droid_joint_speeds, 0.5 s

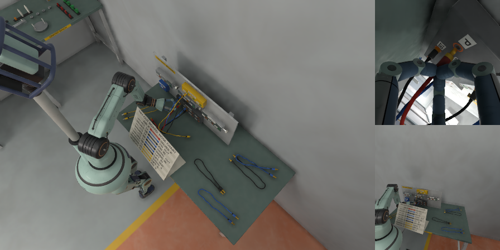R joints -24 65 100 -103 74 158, 554 3 837, 60 -75 -27, 32 -8 94, 1, tips 0 -9 134, 5 3 130, -8 7 135. Torso joints 304. Base. Camera 66 -661 2278, 28 32 -90, 72 -70 -2

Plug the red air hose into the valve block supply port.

[0.02, 0.03, -0.07, -0.03, 0.01, -0.01, 1.00, 0.000, 0.000, 0.000, 0.000, 0.000, 0.000, 0.000, 0.000, 0.000, 0.000, 0.000, 0.000, 0.000]
